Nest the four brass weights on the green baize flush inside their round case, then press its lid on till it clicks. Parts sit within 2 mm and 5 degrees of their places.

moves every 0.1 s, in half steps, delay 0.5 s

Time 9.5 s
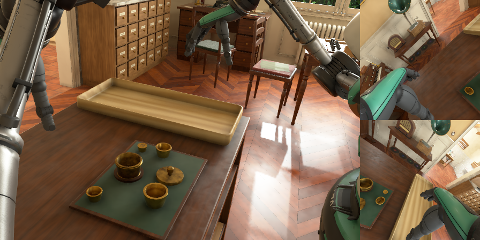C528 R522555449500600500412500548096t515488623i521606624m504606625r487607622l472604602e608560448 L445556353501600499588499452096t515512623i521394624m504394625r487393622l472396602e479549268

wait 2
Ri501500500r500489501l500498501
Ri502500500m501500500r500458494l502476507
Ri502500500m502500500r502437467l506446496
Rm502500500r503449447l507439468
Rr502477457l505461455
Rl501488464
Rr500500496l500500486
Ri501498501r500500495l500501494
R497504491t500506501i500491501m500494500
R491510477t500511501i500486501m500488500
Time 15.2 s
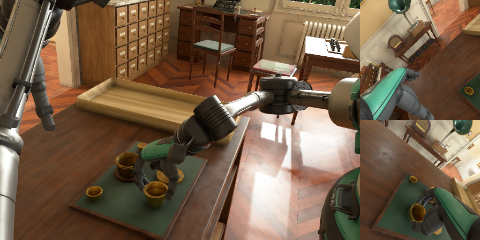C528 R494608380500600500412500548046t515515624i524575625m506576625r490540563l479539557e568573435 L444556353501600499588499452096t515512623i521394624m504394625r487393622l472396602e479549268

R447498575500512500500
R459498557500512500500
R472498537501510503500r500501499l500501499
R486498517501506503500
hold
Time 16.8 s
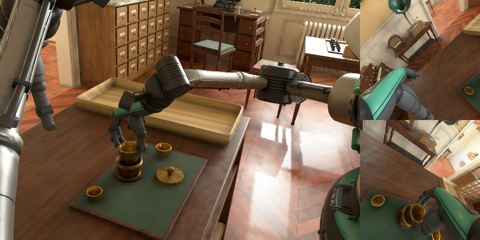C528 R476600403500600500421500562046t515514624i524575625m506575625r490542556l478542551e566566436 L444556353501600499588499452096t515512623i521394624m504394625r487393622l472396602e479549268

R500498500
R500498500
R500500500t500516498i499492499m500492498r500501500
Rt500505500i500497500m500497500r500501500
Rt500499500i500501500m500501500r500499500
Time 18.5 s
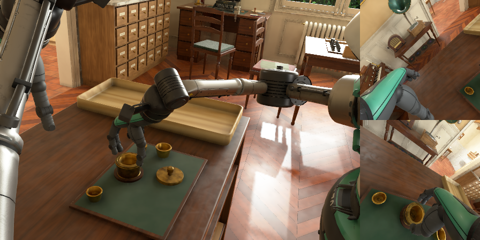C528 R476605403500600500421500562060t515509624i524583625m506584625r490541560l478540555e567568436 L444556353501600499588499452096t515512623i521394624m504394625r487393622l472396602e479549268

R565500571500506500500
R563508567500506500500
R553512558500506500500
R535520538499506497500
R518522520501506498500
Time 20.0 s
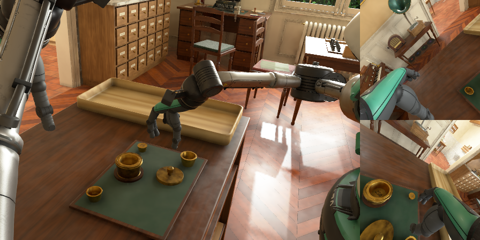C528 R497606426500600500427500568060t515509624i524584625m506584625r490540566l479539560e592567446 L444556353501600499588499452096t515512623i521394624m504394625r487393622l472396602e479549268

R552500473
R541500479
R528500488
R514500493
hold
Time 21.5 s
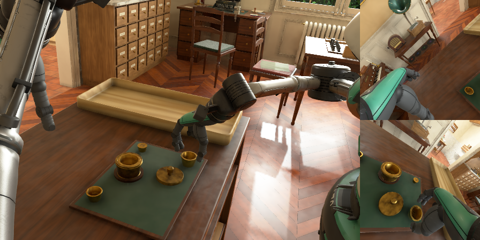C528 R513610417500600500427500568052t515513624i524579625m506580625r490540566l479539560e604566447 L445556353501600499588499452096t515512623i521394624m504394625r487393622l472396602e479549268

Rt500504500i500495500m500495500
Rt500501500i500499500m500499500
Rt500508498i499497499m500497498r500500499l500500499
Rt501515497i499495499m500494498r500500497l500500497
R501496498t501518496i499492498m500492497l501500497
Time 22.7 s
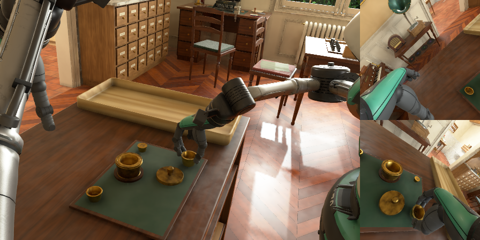C528 R513610418500600500427500568035t515521624i524570625m506572625r490540563l479539557e604566447 L444556353501600499588499452096t515512623i521394624m504394625r487393622l472396602e479549268

R399496460500486500500
R408500461500486500500
R419500466501486503500
R439500476501486503500r500501499l500501499
R460500485501486503500
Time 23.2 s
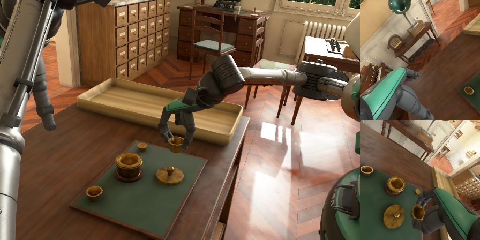C528 R504599414500600500422500562035t515521624i524570625m506571625r490540559l479540553e591566446 L445556353500600499588499452096t515512623i521394624m504394625r487393622l472396602e479549268

R480500494
R494500498r499501499l500501500
R500498500
hold
R500500500
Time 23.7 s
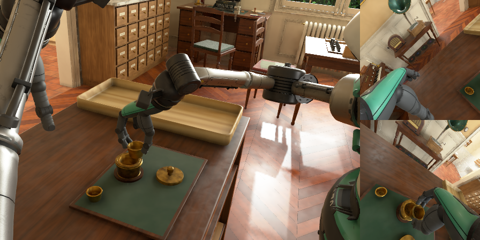C528 R479599404501600500414501551035t515521624i524570625m507571625r490541557l479541552e571567438 L444556353501600499588499452096t515512623i521394624m504394625r487393622l472396602e479549268

R501506498
R502512497
R501518498500498500500
R501522498
R500520500
R500514500
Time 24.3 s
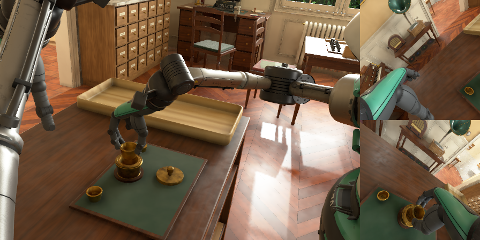C528 R477599403500600500412500547035t515521624i524570625m507571625r490542556l478542551e569567438 L444556353501600499588499452096t515512623i521394624m504394625r487393622l472396602e479549268

hold
hold
hold
hold
hold
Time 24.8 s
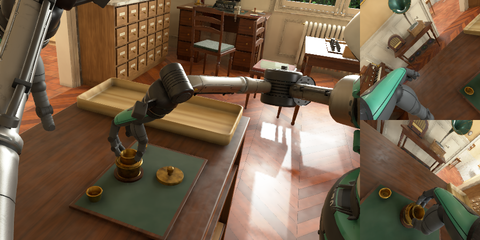C528 R477604403500600500412500547035t515521624i524570625m507571625r490542556l478542551e570569438 L444556353501600499588499452096t515512623i521394624m504394625r487393622l472396602e479549268

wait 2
Rt500509499i499496499m500495499
R501500498t500499500i500499500m500499500
Ri500501500m500501500
Rt500499500i500502500m500502500
Rt500499500i500503500m500503500
Rt500498500i500504500m500503500r500500501
Rt500495500i500507500m500506500r500498503l500500503
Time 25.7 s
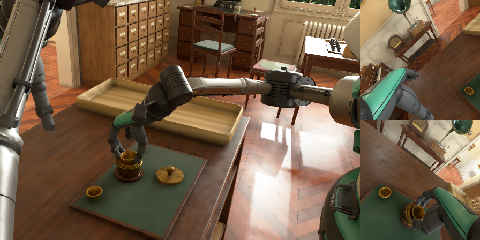C528 R477605403500600500412500547035t515521624i524570625m507571625r490542556l478542551e570569438 L444556353501600499588499452096t515512623i521394624m504394625r487393622l472396602e479549268

Rt500496500r500498506l501498505
Ri499504500r500499504l501497506
R500498500l500499503
R498486496r500500502l500500502
R493476488l500500502
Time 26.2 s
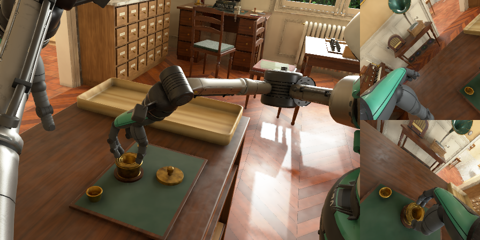C528 R477605403500600500412500547042t515518624i524573625m507575625r490542556l478542551e570569438 L445556353501600499588499452096t515512623i521394624m504394625r487393622l472396602e479549268

R481478468500494500500r500500502
R467486446500486500500r500500502
R455494428500482500500r500500502l501500501
R451500423500482500500r500500502
R455510428502482501500
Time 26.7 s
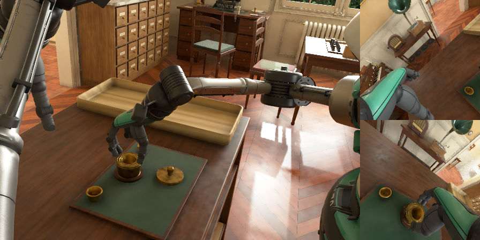C528 R477604402500600500412500547051t515514624i523579625m507579625r490541562l478540557e570569437 L445556353501600499588499452096t515512623i521394624m504394625r487393622l472396602e479549268

R463518441502482501500
R478524461499482502500l500499500
R489526480499482502500
R496516495
R500506500
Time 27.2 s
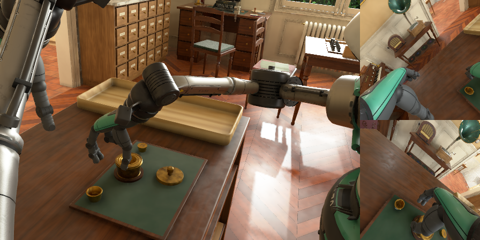C528 R468601388501600500407501537051t515514624i523579625m507580625r490540565l479540559e558568430 L444556353501600499588499452096t515512623i521394624m504394625r487393622l472396602e479549268

hold
hold
R502516501t500503500i500497500m500497500
R502532501t500505500i500495500m500495500
R502534501t500505500m500495500
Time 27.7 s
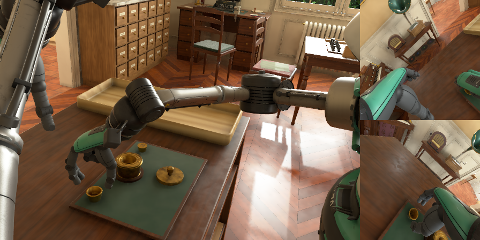C528 R462606379501600500403500523051t515514624i523579625m507580625r490540566l478539559e553569425 L444556353501600499588499452096t515512623i521394624m504394625r487393622l472396602e479549268

R500522500t500504500i500495500m500495500
R501510498t500504500i500495500m500495500
Rt500504500i500495500m500495500
Rt500504500i500495500m500495500
Rt500504500i500495500m500495500
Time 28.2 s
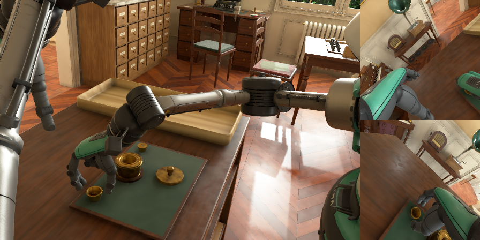C528 R462610379500600500403500523046t515516624i523577625m507577625r490540566l478539559e554571425 L445556353501600499588499452096t515512623i521394624m504394625r487393622l472396602e479549268

Rt500504500i500495500m500495500
R500500500t500499500i500495500m500499500
Rt500503499i500499499m500498499
Rt500509498i500498499m500496498r500500499l501501499
R500498500t501513498i500497499m500495498r500500497l501500497
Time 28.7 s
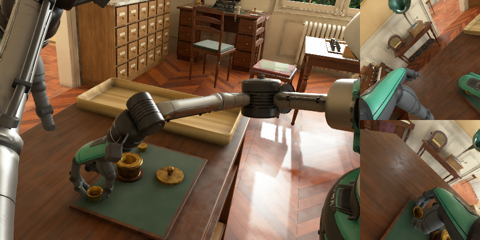C528 R462613379500600500403500523031t515522624i523568625m507569626r490540566l478539559e554572425 L444556353501600499588499452096t515512623i521394624m504394625r487393622l472396602e479549268

R500484500t501511498
R502466504i499495499m499494498r500500497l501500497
R508446513t500510498r500500497l501501497
R518436527
R536448554t500511498i499494499r500500497l500500498
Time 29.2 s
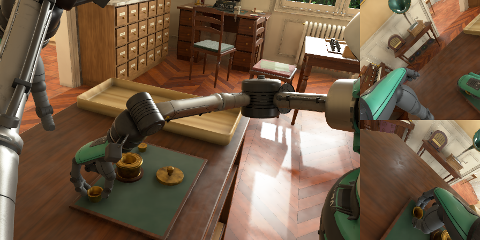C528 R462613379500600500403500523028t515523624i524566625m507567625r490540565l479539559e554572425 L444556353501600499588499452096t515512623i521394624m504394625r487393622l472396602e479549268

R549470577t500512497m500493498r500501497l500500498e563496550
R554490585t501514497i499493498l500500498
R548498576r500501498l500501498
R537502556r500501498
R524502536l500501499
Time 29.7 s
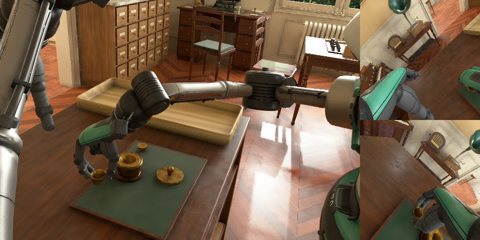C528 R465602383500600500403500523027t516524624i524566625m506567625r490540561l479540554e555568428 L444556353501600499588499452096t515512623i521394624m504394625r487393622l472396602e479549268

R512500518
Rr500501499l500501499
hold
hold
R498504499
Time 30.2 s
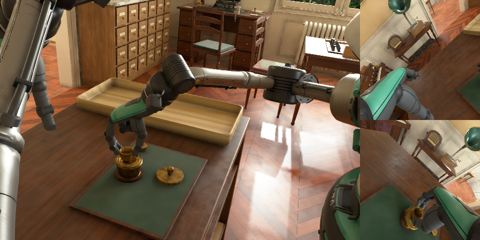C528 R476600402500600500403500523027t515524624i523565625m506566625r490542557l479541551e572567439 L445556353501600499588499452096t515512623i521394624m504394625r487393622l472396602e479549268

R498510499
R501516498
R501518498
R500516500
R500510500
R500504500
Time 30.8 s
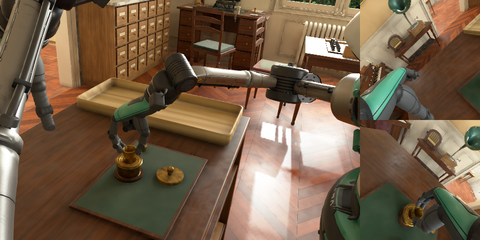C528 R477600403500600500403500523027t515524624i524565625m506566625r490542556l478542550e574567440 L444556353501600499588499452096t515512623i521394624m504394625r487393622l472396602e479549268

hold
hold
hold
R500500500t500507499i500497499m500497499
Rt501500500i500499500m500499500
